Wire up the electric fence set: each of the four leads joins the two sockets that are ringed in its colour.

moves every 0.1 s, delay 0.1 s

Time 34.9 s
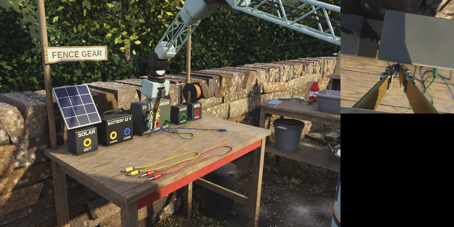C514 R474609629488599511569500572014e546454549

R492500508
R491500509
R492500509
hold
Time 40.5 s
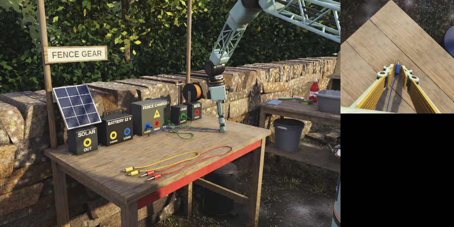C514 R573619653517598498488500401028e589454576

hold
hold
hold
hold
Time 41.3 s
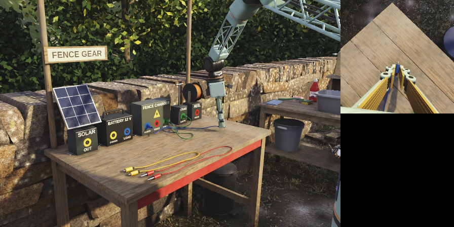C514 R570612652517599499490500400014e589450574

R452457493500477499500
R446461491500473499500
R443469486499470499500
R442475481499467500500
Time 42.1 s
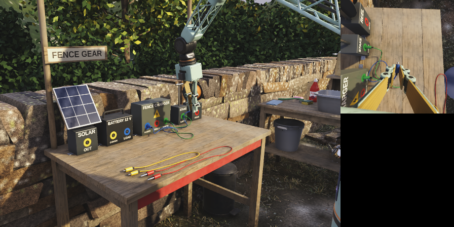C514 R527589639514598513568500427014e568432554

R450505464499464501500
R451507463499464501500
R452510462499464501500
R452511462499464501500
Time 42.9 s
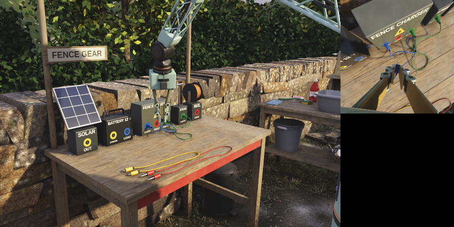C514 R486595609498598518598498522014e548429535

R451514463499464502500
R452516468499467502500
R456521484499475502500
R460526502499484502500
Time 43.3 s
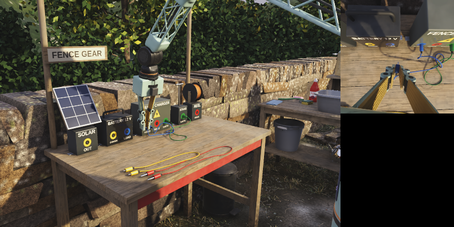C514 R466601595490598514576498565014e538433529

R469523514
R478513516499498502500
R489504511
hold
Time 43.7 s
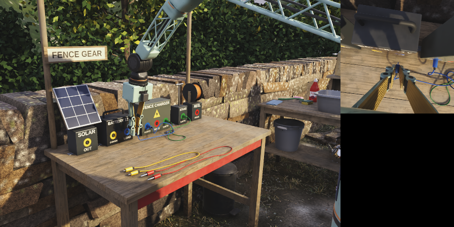C514 R454608600489599511569499573014e532447532

R500501502
hold
hold
R496500505500500500500
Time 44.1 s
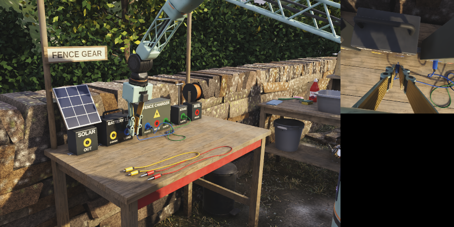C514 R454609600487598512569500572014e532448532

R493498509
R491499510
R491499509
R492499508
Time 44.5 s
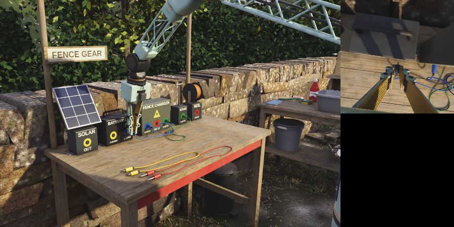C514 R451608604488599512569500573014e532451533

R494500507
R494500507
R493499508
R492499508
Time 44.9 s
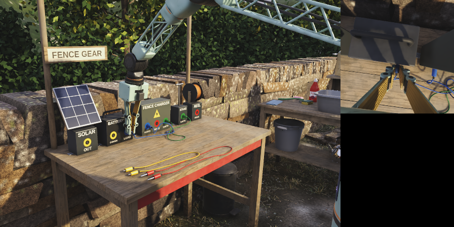C514 R449608605489599511569500573014e531454534

R491499509
R492499509
hold
hold
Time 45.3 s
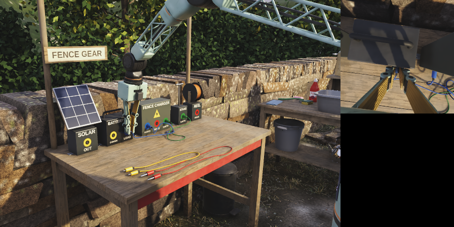C514 R448608606489599510569500573014e530457535

R499499503
R503499500
R503498499
R503498499
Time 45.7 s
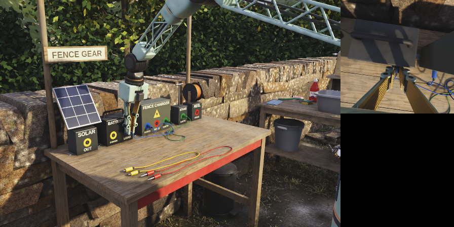C514 R448609606486598513569500573014e531454534

hold
hold
R501499500500500500500
hold
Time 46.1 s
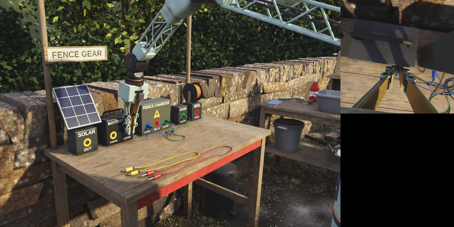C514 R448609606487598512569500573014e531454534

hold
hold
R500500500500500500500
hold
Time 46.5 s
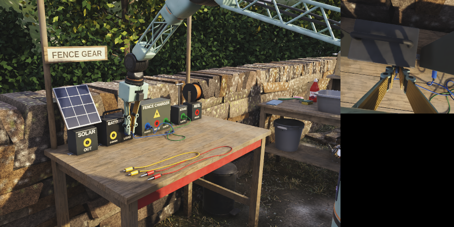C514 R448609606487598512568500573014e531455534

hold
hold
R500500500500500500514
hold
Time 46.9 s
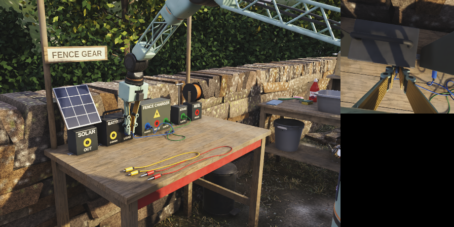C514 R448609606487599512568500573014e531455534

hold
hold
hold
R504492497501501500500
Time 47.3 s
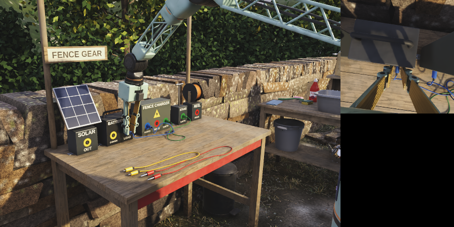C514 R448609606487599511568500573028e531455534

R510479492
R515469478501494500500
R516471461500484500500
R513483447499475499500
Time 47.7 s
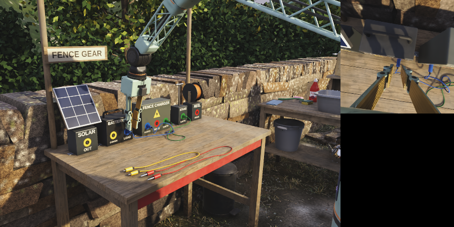C514 R453600600486598512565500576028e533445531

R509495439499468499500
R505505437498464498500
R505508435498463498500
R504507435498463498500
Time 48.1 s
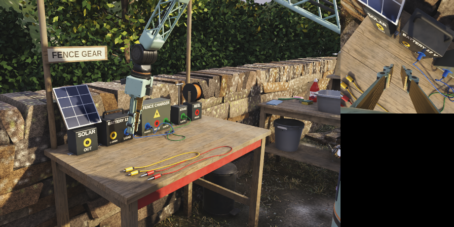C514 R456598576482598506525498597028e535430522

R505508435498463499500
R505509435498462499500
R505509435498463499500
R505511435498466498500
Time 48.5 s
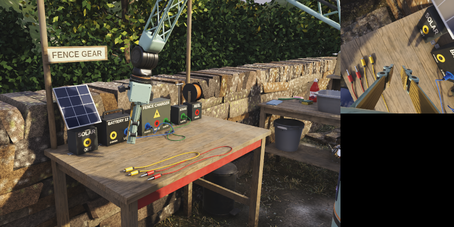C514 R458601549482598498473497596028e532424513

R505514438498470498500
R504516449497479499500
R503516463497488499500
R502512479
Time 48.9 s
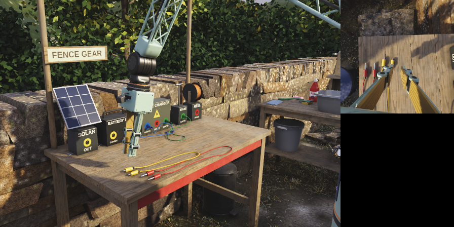C514 R459607526486599491440498580028e527423503

R500506491
R500502498
R500501500499500500500
hold
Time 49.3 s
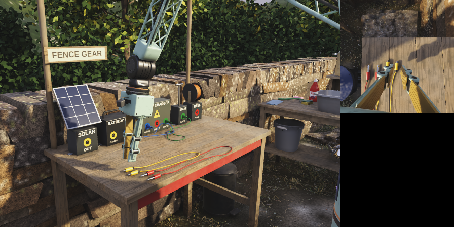C514 R460609523487599490439500579028e525425501

hold
R500507500
R500519500500499500500
R501527500500498500500
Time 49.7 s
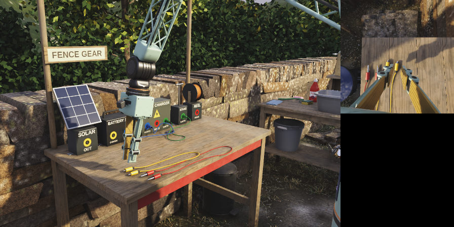C514 R460611523487599489439500579028e524426502

R500525500
R501516500
hold
hold
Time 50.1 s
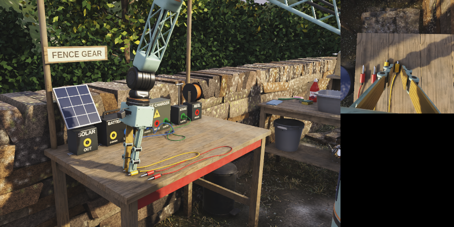C514 R460619523487599489437500578028e521433504

R500501500500500500472
hold
hold
hold
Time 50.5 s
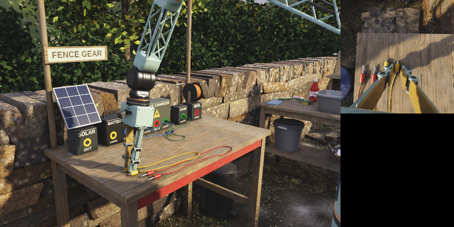C514 R460619523487599489437500578020e521433504

hold
hold
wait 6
R499487503
R495473508500502500500
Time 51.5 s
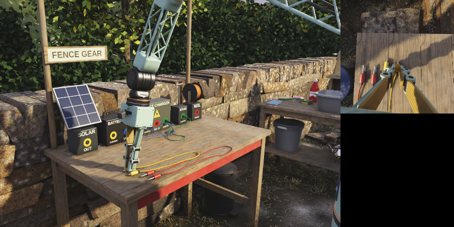C514 R460620523487599489437500578014e521433504

R487462520500507500500
R479462533500513500500
R474469545499520500500
R473474552500526500500
